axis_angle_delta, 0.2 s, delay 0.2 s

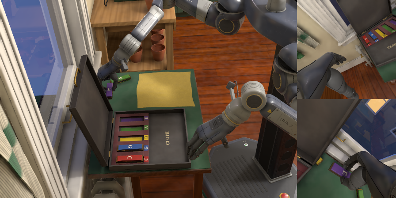R 616 -271 78, 0 0 -100, 96 -28 0, 21, tips 15 28 124, 24 64 125, 7 63 125, -10 41 60, -21 40 54. L 420 295 204, 0 0 -100, -98 18 0, 96, tips 15 12 123, 21 -106 124, 4 -106 125, -13 -107 122, -28 -104 102. Base. Camera 796 981 1092, -21 -73 -66, -94 32 -6

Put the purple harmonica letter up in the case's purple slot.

right position: -2.8 3.7 0.3; rotation: 0.02 0.00 1.00 17.3; gripper: 0.6; thumb: 0.1 1.3 -0.4; index: -0.1 -0.5 -0.1; middle: 0.0 -0.7 -0.3; ring: 0.0 0.1 -0.3; little: 0.0 0.1 -0.2
left position: 0.0 0.0 0.0
base: 0.0 0.0 0.0
